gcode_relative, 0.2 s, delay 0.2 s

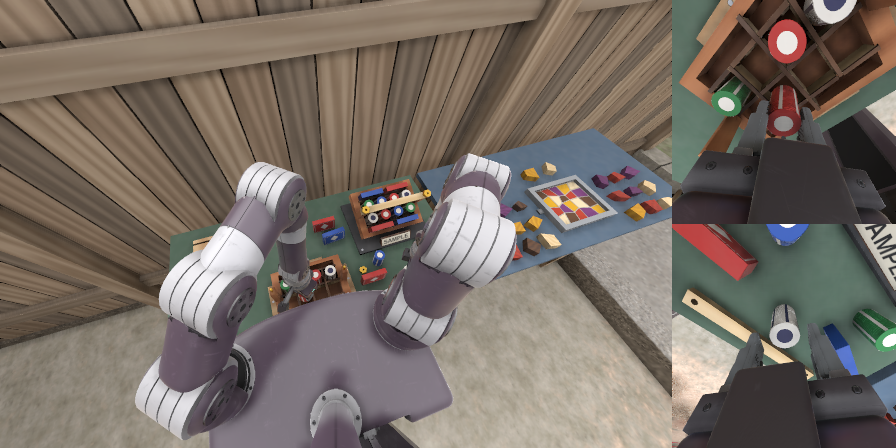R 229 -371 82, 0 -1 -100, 80 -60 1, 57. L 257 8 104, 0 0 -100, -79 -61 0, 38. Base. Camera 6 -23 908, 50 -16 -85, -31 -95 0

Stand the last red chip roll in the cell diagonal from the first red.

T1 G91 G1 X0.3 Y-0.1 Z-7.5
T2 G91 G1 X-0.1 Y-0.7 Z-9.8 A0.0 B0.0 C0.0 S32.4
